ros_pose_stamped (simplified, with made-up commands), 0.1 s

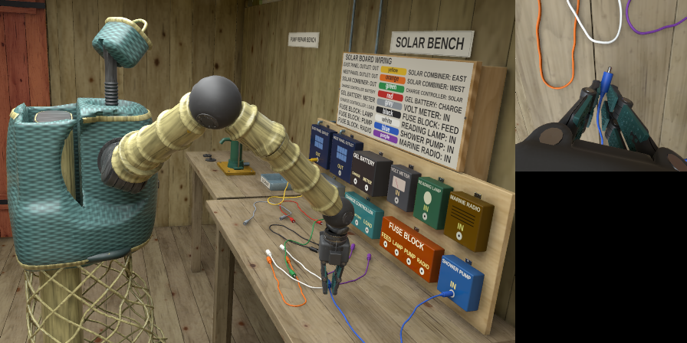R 593 -582 66, 4 9 -100, 91 -41 0, 14. Base. Camera -95 -1675 726, 36 90 -26, 93 -36 5
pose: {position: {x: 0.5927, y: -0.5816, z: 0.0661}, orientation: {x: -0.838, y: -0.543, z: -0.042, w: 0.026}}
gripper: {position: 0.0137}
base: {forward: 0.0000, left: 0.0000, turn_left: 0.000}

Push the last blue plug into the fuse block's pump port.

pose: {position: {x: 0.6141, y: -0.5739, z: 0.1065}, orientation: {x: -0.894, y: -0.445, z: -0.045, w: 0.022}}
gripper: {position: 0.0076}
